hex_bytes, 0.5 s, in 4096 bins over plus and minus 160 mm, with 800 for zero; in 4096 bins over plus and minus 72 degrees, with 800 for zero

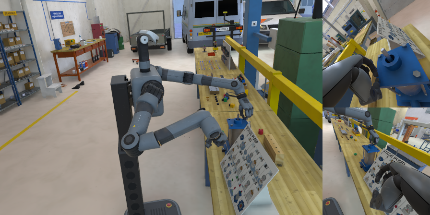R 214 652 1043, -22 91 35, 84 -1 55, 11, tips 17 28 107, 26 65 108, 6 44 75, -13 40 67. L 507 708 1431, 2 100 -6, -31 6 95, 5, tips 17 -30 107, 25 -59 109, 6 -44 73, -13 -40 65. Base. Camera 933, -3 38 92, 100 7 0

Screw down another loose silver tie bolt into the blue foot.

800800800800800800E298008008008008008008008008008008008008098278008007B23BBE6380580E8008077E680080080181A80080081F800800800
